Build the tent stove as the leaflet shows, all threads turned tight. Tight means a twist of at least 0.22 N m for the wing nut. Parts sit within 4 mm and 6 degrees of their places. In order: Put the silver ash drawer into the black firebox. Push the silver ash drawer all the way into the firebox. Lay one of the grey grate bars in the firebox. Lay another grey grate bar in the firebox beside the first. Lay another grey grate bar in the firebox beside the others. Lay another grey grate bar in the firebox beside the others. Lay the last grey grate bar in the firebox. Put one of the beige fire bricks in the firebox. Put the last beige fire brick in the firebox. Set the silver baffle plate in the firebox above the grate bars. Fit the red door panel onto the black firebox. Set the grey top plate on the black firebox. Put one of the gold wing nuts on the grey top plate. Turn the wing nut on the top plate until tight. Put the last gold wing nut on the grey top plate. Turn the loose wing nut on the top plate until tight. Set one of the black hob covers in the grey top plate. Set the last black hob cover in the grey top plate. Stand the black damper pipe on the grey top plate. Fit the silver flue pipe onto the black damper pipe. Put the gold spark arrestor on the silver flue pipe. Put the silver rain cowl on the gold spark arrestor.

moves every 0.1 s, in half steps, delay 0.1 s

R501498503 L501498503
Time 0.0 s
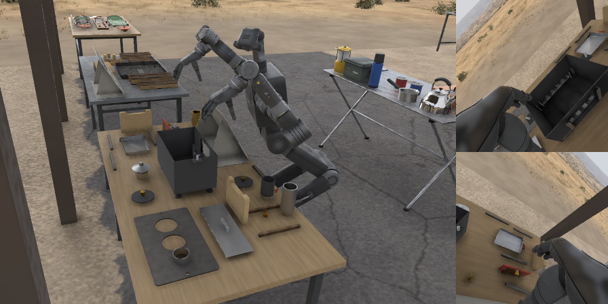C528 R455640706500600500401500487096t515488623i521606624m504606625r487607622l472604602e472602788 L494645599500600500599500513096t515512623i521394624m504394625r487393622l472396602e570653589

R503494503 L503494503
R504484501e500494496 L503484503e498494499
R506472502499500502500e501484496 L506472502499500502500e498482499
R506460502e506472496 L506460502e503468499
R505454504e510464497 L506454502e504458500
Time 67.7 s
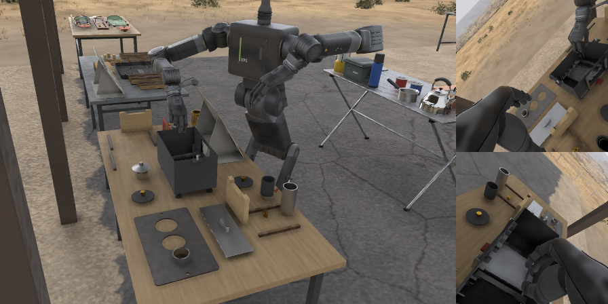C528 R453671628498600505536505407023t515528625i524565625m506565625r490540566l479539559e418619721 L537615559500600500599500512096t515512623i521394624m504394625r487393622l472396602e626565601

R441496520498526499500
R416496528497536501500
R411498530499538502500i500501500
R409502529499538502500
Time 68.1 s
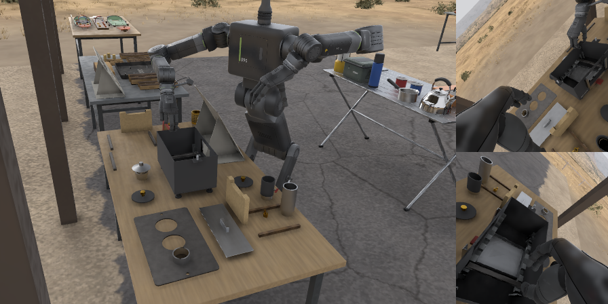C528 R442671631498600504520504402027t514526625i523568625m506568625r490540566l479539559e417618727 L537615559500600500599500512096t515512623i521394624m504394625r487393622l472396602e626565601

R410506527497540501500
R410512527497540501500
R410518527498540499500
R411526525500538500500
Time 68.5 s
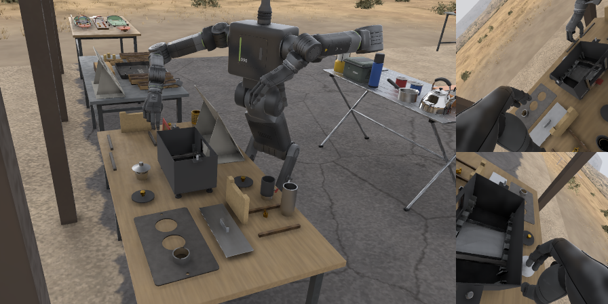C528 R424672636499600503493503400028t514526625i523568625m506568625r490540566l479539559e417617735 L536615560500600500599500512096t515512623i521394624m504394625r487393622l472396602e626565601

R413536526499538502500
R413548524499540502500
R416560523497540501500e506514507
R424568518497540501500
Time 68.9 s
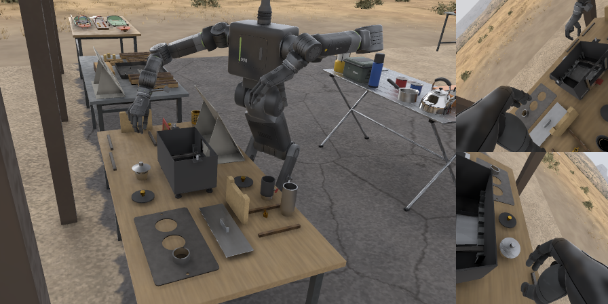C528 R407680640500600503467503406028t514526625i523568625m506568625r490540566l479539559e417619740 L536615560500600500599500512096t515512623i521394624m504394625r487393622l472396602e626565601

R430574516497538501500
R435574511499538502500
R439570508499540502500
R446562507499540504500
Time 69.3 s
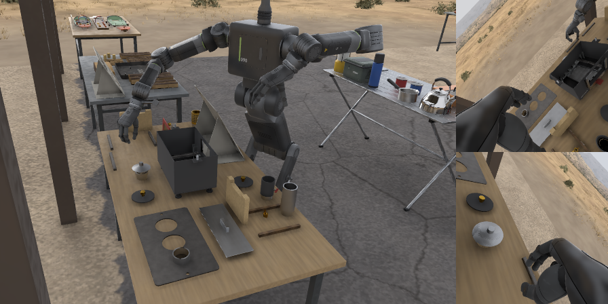C528 R393695643501600502444502417028t514526625i523568625m506568625r490540566l479539559e419624738 L536615560500600500599500512096t515512623i521394624m504394625r487393622l472396602e626565601

R448554506497540503500
R448546506497538501500
R448538506497538501500
R450532506499540502500
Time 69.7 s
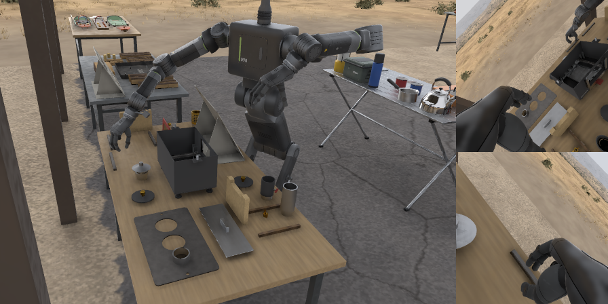C528 R383706644501600501424501435028t514526625i523568625m506568625r490540566l479539559e423631732 L536615560500600500599500512096t515512623i521394624m504394625r487393622l472396602e626565601

R453526505499540502500
R455520504499538502500
R457514505499532502500
R473508504499522502500
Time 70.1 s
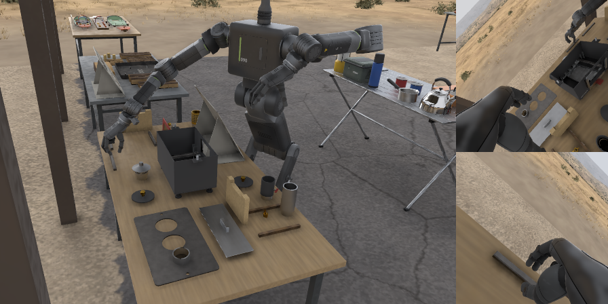C528 R373711644500600500410500457028t514526625i523568625m506568625r490540566l479539559e426635724 L536615560500600500599500512096t515512623i521394624m504394625r487393622l472396602e626565601

hold
hold
R501498503
hold
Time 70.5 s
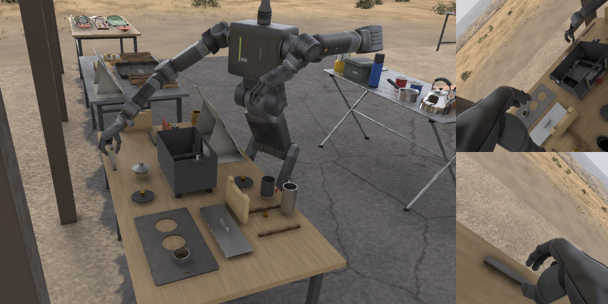C528 R371712644500600500407500463028t514526625i523568625m506568625r490540566l479539559e427635721 L536615560500600500599500512096t515512623i521394624m504394625r487393622l472396602e626565601

R501506503
R501520503
R501534503
R501542503
R501540503
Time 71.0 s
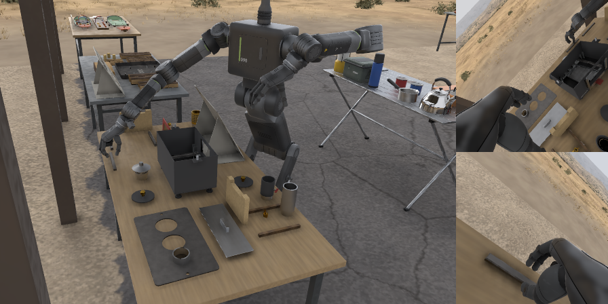C528 R371715645500600500407500463028t514526625i523568625m506568625r490540566l479539559e428637719 L536615560500600500599500512096t515512623i521394624m504394625r487393622l472396602e626565601

R501532503
R499520502
hold
hold
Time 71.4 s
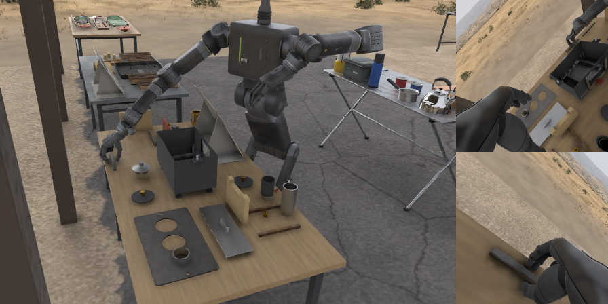C528 R371722645500600500407500463028t514526625i523568625m506568625r490540566l479539559e431639715 L536615560500600500599500512096t515512623i521394624m504394625r487393622l472396602e626565601

R501502503t501500500
hold
Rt501504500i500498500m500497500
Rt501505500i500495500m500495500
Rt501506500m500495500
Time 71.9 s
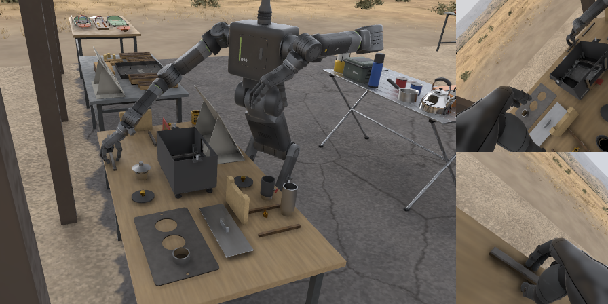C528 R371722645500600500407500463026t514526625i523567625m506567625r490540566l479539559e431639715 L537615560500600500599500512096t515512623i521394624m504394625r487393622l472396602e626565601

Rt501506500i500495500m500495500
Rt501506499i500495500m500495500
Rt501507499i500495500m500495500
Rt500506500i500495500m500501500
